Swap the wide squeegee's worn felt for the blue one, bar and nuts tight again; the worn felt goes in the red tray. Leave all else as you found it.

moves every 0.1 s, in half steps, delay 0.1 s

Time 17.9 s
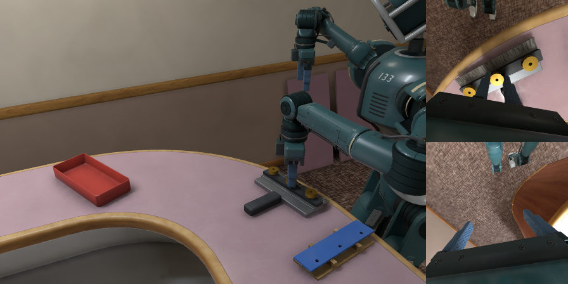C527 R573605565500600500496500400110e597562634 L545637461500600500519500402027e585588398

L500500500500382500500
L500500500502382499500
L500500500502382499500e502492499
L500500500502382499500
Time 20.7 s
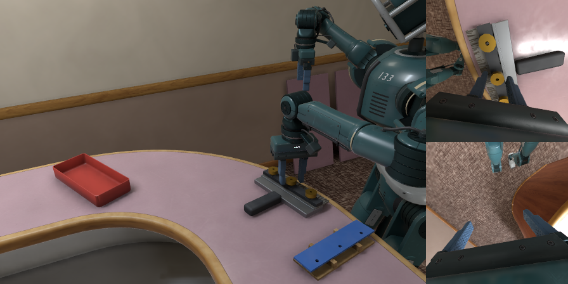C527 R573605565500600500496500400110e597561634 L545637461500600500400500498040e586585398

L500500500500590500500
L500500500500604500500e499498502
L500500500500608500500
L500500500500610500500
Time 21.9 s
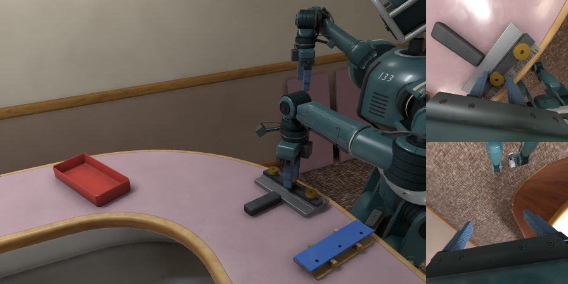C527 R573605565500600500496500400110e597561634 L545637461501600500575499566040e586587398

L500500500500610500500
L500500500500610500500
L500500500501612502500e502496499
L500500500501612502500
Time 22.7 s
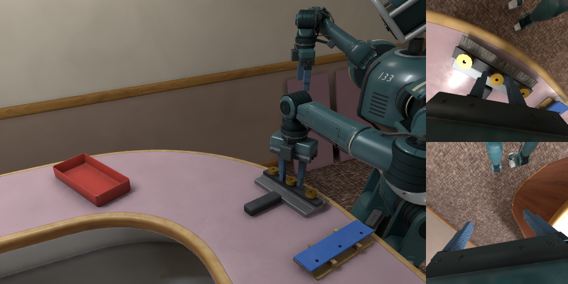C527 R573605565500600500496500400110e597561634 L545637461500600500565500424040e585588398

L500500500500610500500e499498502
L500500500500608500500
L500500500500598500500
L500500500498580501484
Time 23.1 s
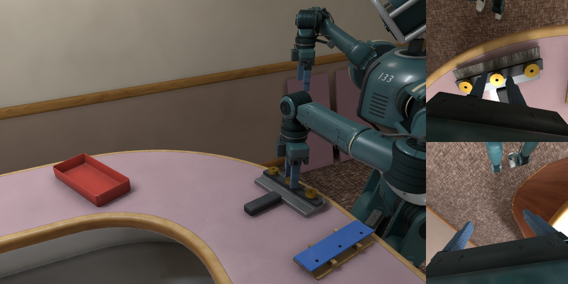C527 R573605565500600500496500400110e597562634 L545637461500600500489500401040e585589398

L500500500501546502500
L500500500
hold
hold
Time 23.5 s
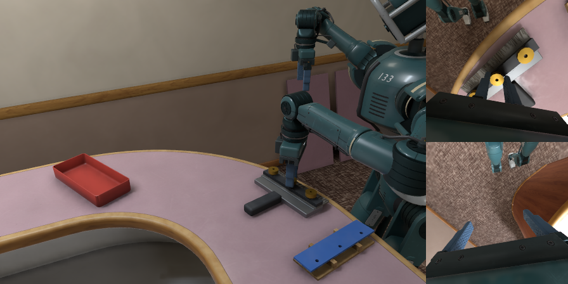C527 R573605565500600500496500400110e597562634 L545637461499600501461500408028e586589398

L500500500499500498495
hold
L500500500500500500500
hold
L500500500500492500500
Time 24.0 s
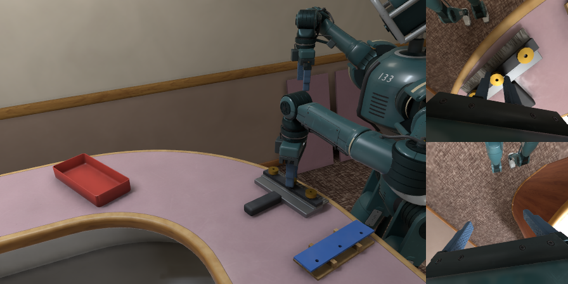C527 R573605565500600500496500400110e597562634 L545637461500600500462500407028e585589398

L500500500500450500500
L500500500500406500500e499492502
L500500500500386500500
L500500500500384500500
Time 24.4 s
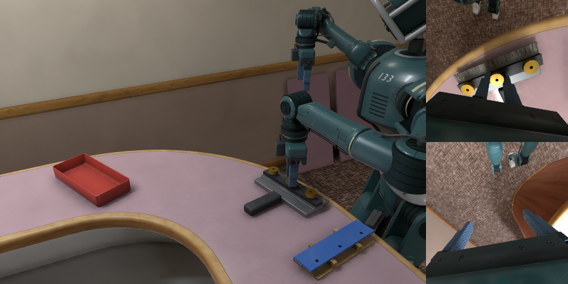C527 R573605565500600500496500400110e597562634 L545637461500600500520500402028e585588398

L500500500500384500500
L500500500502382499500e502492499
L500500500502382499500
L500500500500382500500
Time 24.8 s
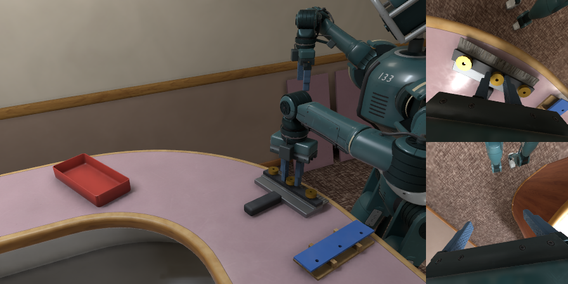C527 R573605565500600500496500400110e597562634 L545637461500600500593500464028e585587398

L500500500500382500500
L500500500502382499500
L502500499502384499500e501494502
L502500499500384500500
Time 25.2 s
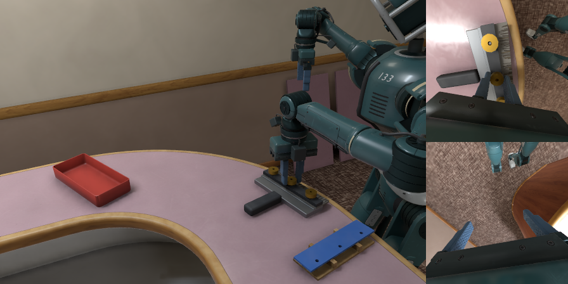C527 R573605565500600500496500400110e597562634 L545637461500600501592500540028e586587398

L502500499499382498500
L502500499499382498500
L500500500500382500500e500496500
L500500500500382500500
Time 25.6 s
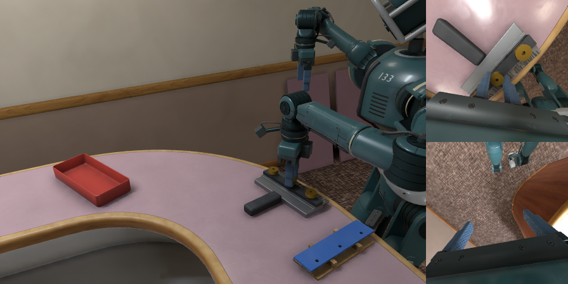C527 R573605565500600500496500400110e597561634 L545637461500600500515500599027e586587398

L500500500502382499500
L500500500502382499500e504490499
L500500500502382499500
L500500500500382500500
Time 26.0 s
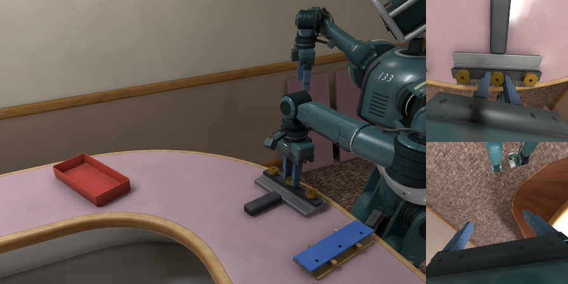C527 R573605565500600500496500400110e597562634 L545637461500600500432500573027e586585398

L500500500502384499500
L500500500502388499500
L500500500500406500500
L500500500500430500500
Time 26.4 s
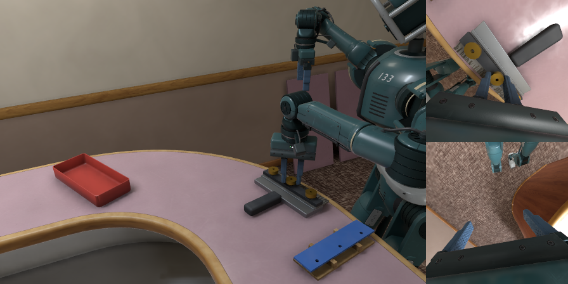C527 R573605565500600500496500400110e597562634 L545637461500600500400500506027e586585398

L500500500500454500500
L500500500500472500513
L500500500500486500500
hold
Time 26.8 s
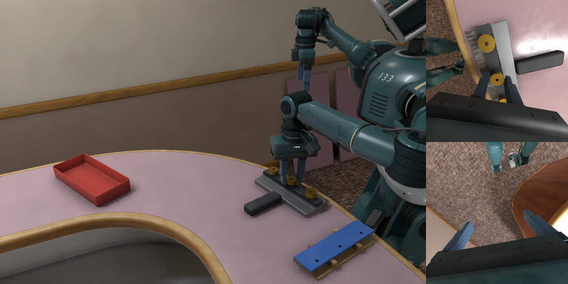C527 R573605565500600500496500400110e597562634 L545637461500600500401500487040e586585398

hold
L500500500500506500500e502490499
L500500500500534500500
L500500500500566500500
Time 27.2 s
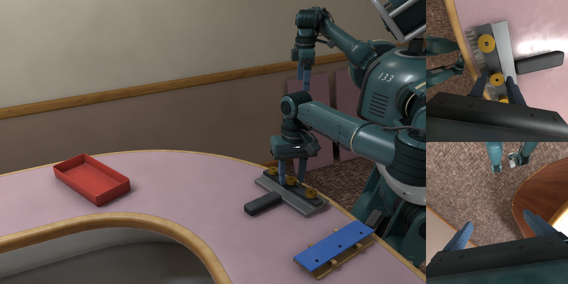C527 R573605565500600500496500400110e597561634 L545637461500600500400500505040e586584398

L500500500500588500500
L500500500500602500500
L502500499500610500500
L500500500500612500500
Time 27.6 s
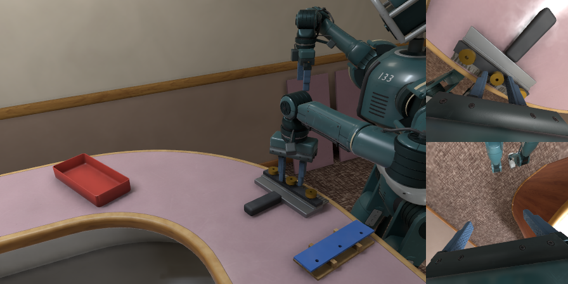C527 R573605565500600500496500400110e597562634 L545637461500600501433500574040e586586398

L500500500498610501500e501498498
L500500500499610502500
L500500500500610500500
L500500500500610500500
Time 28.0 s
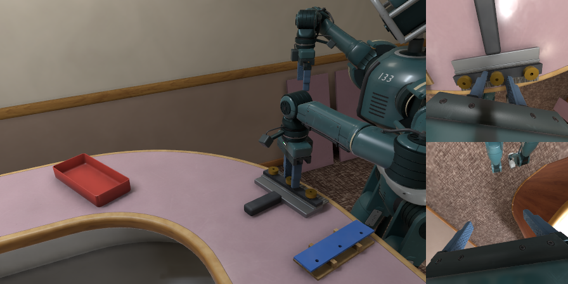C527 R573605565500600500496500400110e597562634 L545637461501600500510499599040e586586398

L500500500500610500500e501500498
L500500500500612500500
L500500500500612500500
L500500500501610502500
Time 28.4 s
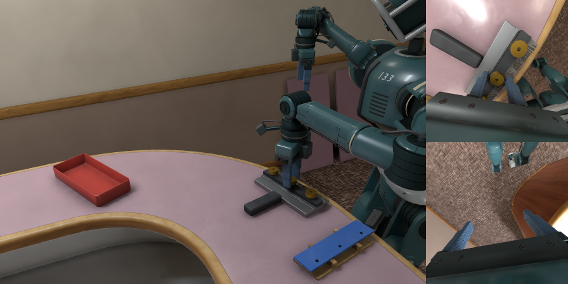C527 R573605565500600500496500400110e597561634 L545637461501600500575499566040e585587398

L500500500501610502500e502496499
L500500500498610501500
L500500500498610501500
L500500500500612500500
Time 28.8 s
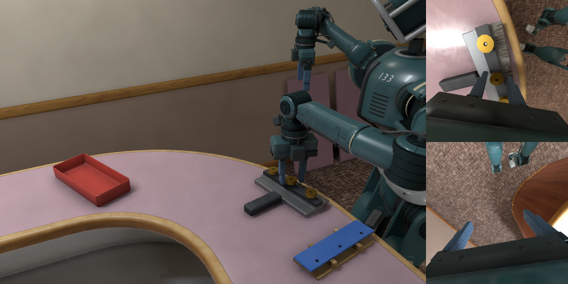C527 R573605565500600500496500400110e597562634 L545637461500600500598500478040e585587398

L500500500500612500500
L500500500500610500500
L500500500500610500500e500500500
L500500500500610500500
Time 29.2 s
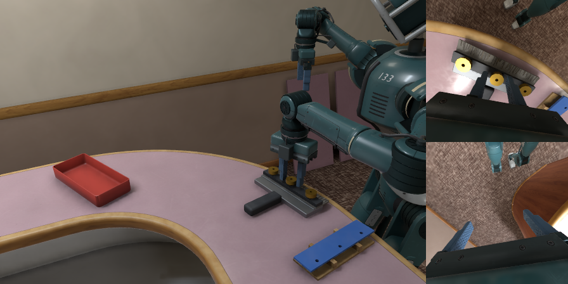C527 R573605565500600500496500400110e597561634 L545637461500600500548500412040e585588398

L500500500501610502500
L500500500500608500500
L500500500498598501500e500496500
L500500500498580501484
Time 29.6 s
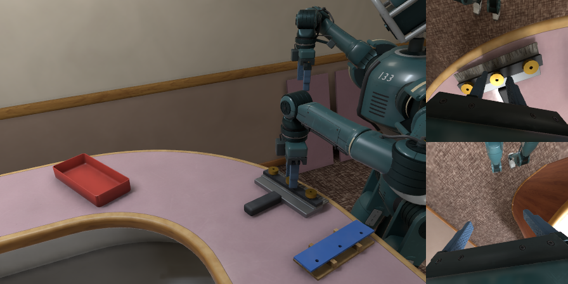C527 R573605565500600500496500400110e597561634 L545637461500600500481500402040e585588398

L500500500500546500500
hold
hold
hold
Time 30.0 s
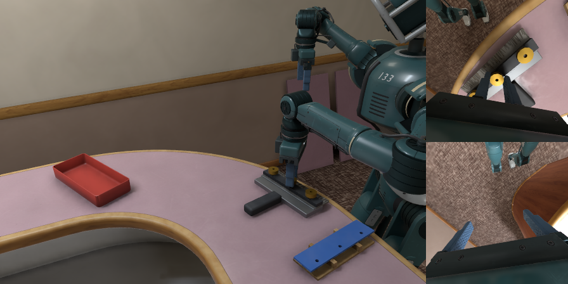C527 R573605565500600500496500400110e597561634 L545637461500600500461500408028e585588398

L500500500500500500495
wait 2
L500500500500450500500
L500500500500400500500
L500500500500384500500
L500500500502384499500e502492499
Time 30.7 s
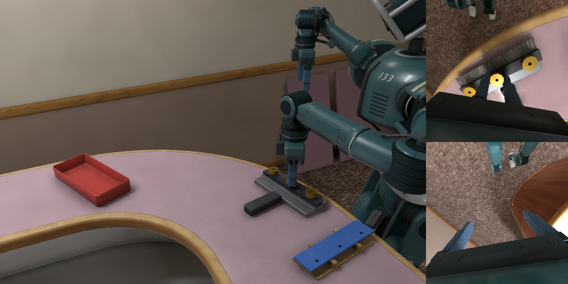C527 R573605565500600500496500400110e597561634 L545637461500600500508500400028e585589398

L500500500502382499500
L500500500500382500500
L500500500500382500500
L500500500502382499500
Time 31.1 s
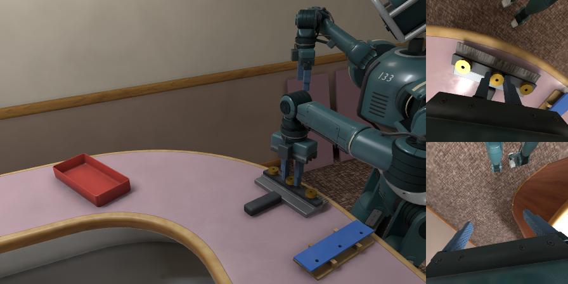C527 R573605565500600500496500400110e597561634 L545637461500600500583500444028e585588398

L500500500502384499500e502494499
L500500500500382500500
L502500499500382500500
L502500499500382500500
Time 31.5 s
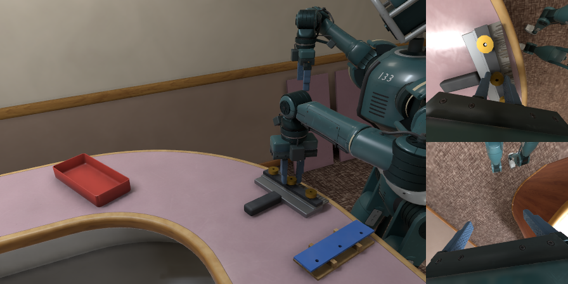C527 R573605565500600500496500400110e597561634 L545637461500600500592500540028e585587398

L502500499501382498500e502494499
L502500499501384498500
L502500499500384500500
L502500499500382500500
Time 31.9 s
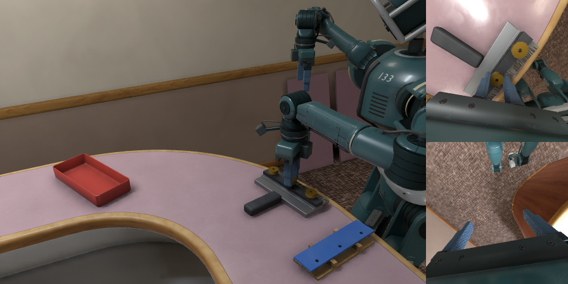C527 R573605565500600500496500400110e597562634 L545637461500600501537499593028e586586398

L500500500500382500500e499494502
L500500500501382498500
L500500500502382499500
L500500500500382500500
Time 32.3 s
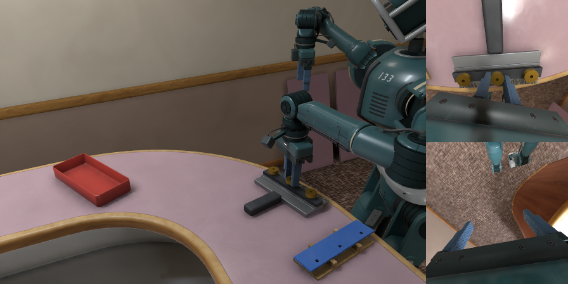C527 R573605565500600500496500400110e597562634 L545637461500600501450500587027e586586398

L500500500502384499500e502494499
L499500498502388499500
L499500498500406500500
L499500498500430500500
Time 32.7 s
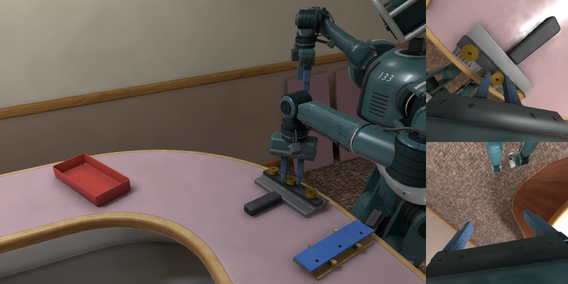C527 R573605565500600500496500400110e597561634 L545637461500600501402500519027e586585398

L499500498500454500500
L501500498500472500513
L501500498500486500500
hold
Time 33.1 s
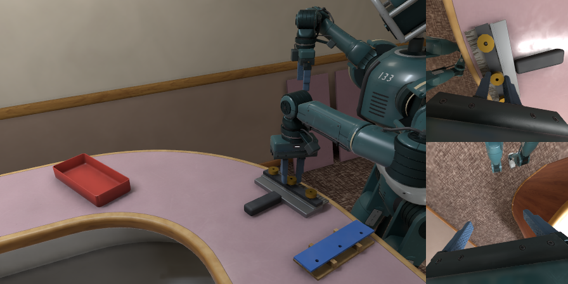C527 R573605565500600500496500400110e597561634 L545637460500600501401500487038e586585397

hold
L499500502500506500500
L499500502500534500500e499492502
L500500500500566500500
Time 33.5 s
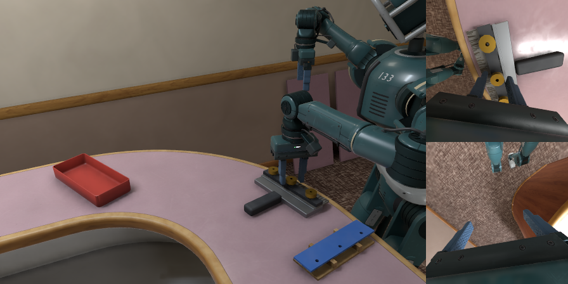C527 R573605565500600500496500400110e597562634 L545637461500600501400500498040e586585398

L500498500500588500500
L500500500500602500500
L500502500498610501500
L500500500498612501500
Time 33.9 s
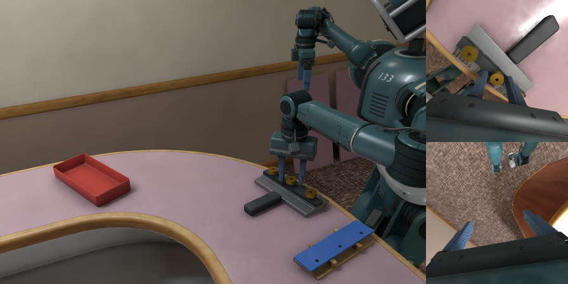C527 R573605565500600500496500400110e597562634 L545637461500600501425500566040e586586398

L500500500500610500500e500498500
L500500500500610500500
L500500500501612502500
L500500500501612502500
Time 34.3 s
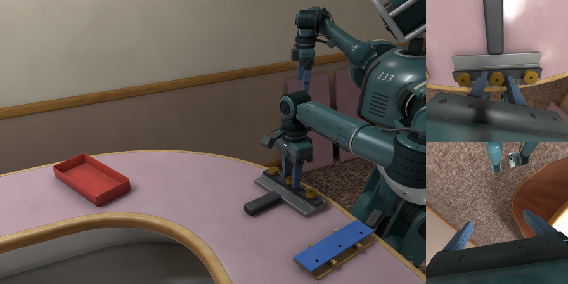C527 R573605565500600500496500400110e597561634 L545637461500600501500499600040e586586398

L500500500500610500500
L500500500498610501500e497498503
L500500500498610501500
L502500499500610500500
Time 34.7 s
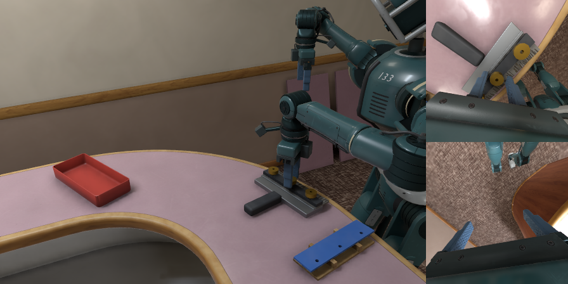C527 R573605565500600500496500400110e597561634 L545637461500600500567500574040e585586398

L502500499500610500500
L500500500500612500500
L498500501500612500500e500498500
L500500500500610500500
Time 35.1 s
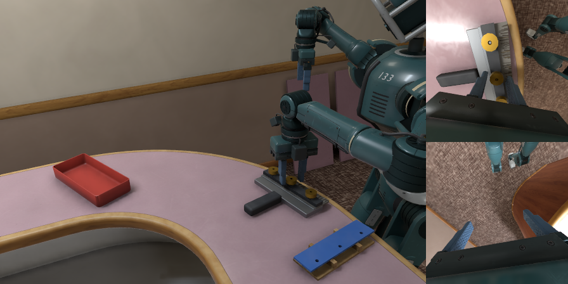C527 R573605565500600500496500400110e597561634 L545637461501600500600499498040e585587398

L500500500500610500500
L500500500500610500500
L500500500500610500500e500500500
L500500500501612502500
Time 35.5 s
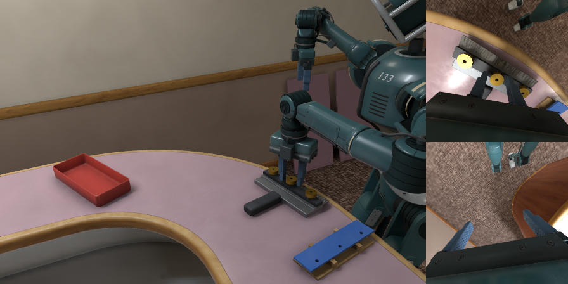C527 R573605565500600500496500400110e597561634 L545637461501600500557500418040e585588398

L500500500501612502500
L500500500498608501500
L500500500498596501500e500498500
L500500500500578500484
